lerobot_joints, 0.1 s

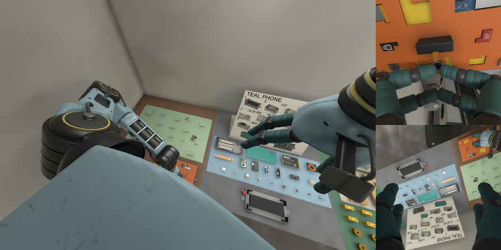R joints 120 31 -79 121 127 -98 5, 280 -55 488, 0 0 -100, 0 100 0, 112, tips 19 -66 131, 19 66 131, -19 66 131, -19 -66 131. L joints 47 62 -114 135 -141 66 10, 146 184 54, -17 -4 -98, 22 -97 0, 2, tips 19 8 109, 19 -10 109, -19 -6 107, -19 6 107. Torso joints 884. Base. Camera 109 43 717, 43 32 -84, 60 -80 0
{"right_j1.pos": 120.4, "right_j2.pos": 31.3, "right_j3.pos": -78.8, "right_j4.pos": 121.1, "right_j5.pos": 126.6, "right_j6.pos": -98.1, "right_j7.pos": 5.1, "right_grip.pos": 100, "right_thumb_x.pos": 18.6, "right_thumb_y.pos": -65.8, "right_thumb_z.pos": 131.2, "right_index_x.pos": 18.6, "right_index_y.pos": 65.7, "right_index_z.pos": 131.2, "right_middle_x.pos": -18.6, "right_middle_y.pos": 65.7, "right_middle_z.pos": 131.2, "right_ring_x.pos": -18.6, "right_ring_y.pos": -65.7, "right_ring_z.pos": 131.2, "left_j1.pos": 47.4, "left_j2.pos": 61.5, "left_j3.pos": -113.8, "left_j4.pos": 134.8, "left_j5.pos": -141.4, "left_j6.pos": 66.4, "left_j7.pos": 10.1, "left_grip.pos": 2, "left_thumb_x.pos": 18.6, "left_thumb_y.pos": 8.4, "left_thumb_z.pos": 109.0, "left_index_x.pos": 18.6, "left_index_y.pos": -9.8, "left_index_z.pos": 109.3, "left_middle_x.pos": -18.6, "left_middle_y.pos": -6.1, "left_middle_z.pos": 107.3, "left_ring_x.pos": -18.6, "left_ring_y.pos": 5.6, "left_ring_z.pos": 107.4, "t1.pos": 883.6, "forward.pos": 0.0, "left.pos": 0.0, "turn_left.pos": 0.0}

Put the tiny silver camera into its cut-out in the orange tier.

{"right_j1.pos": 120.4, "right_j2.pos": 31.3, "right_j3.pos": -78.9, "right_j4.pos": 121.2, "right_j5.pos": 126.6, "right_j6.pos": -98.1, "right_j7.pos": 5.1, "right_grip.pos": 100, "right_thumb_x.pos": 18.6, "right_thumb_y.pos": -65.8, "right_thumb_z.pos": 131.2, "right_index_x.pos": 18.6, "right_index_y.pos": 65.7, "right_index_z.pos": 131.2, "right_middle_x.pos": -18.6, "right_middle_y.pos": 65.7, "right_middle_z.pos": 131.2, "right_ring_x.pos": -18.6, "right_ring_y.pos": -65.7, "right_ring_z.pos": 131.2, "left_j1.pos": 41.5, "left_j2.pos": 55.6, "left_j3.pos": -113.3, "left_j4.pos": 132.1, "left_j5.pos": -147.5, "left_j6.pos": 66.3, "left_j7.pos": 21.7, "left_grip.pos": 0, "left_thumb_x.pos": 18.6, "left_thumb_y.pos": 4.4, "left_thumb_z.pos": 107.0, "left_index_x.pos": 18.6, "left_index_y.pos": -1.8, "left_index_z.pos": 102.3, "left_middle_x.pos": -18.6, "left_middle_y.pos": -1.6, "left_middle_z.pos": 103.7, "left_ring_x.pos": -18.6, "left_ring_y.pos": 1.6, "left_ring_z.pos": 104.4, "t1.pos": 883.7, "forward.pos": 0.2, "left.pos": 0.1, "turn_left.pos": 0.0}
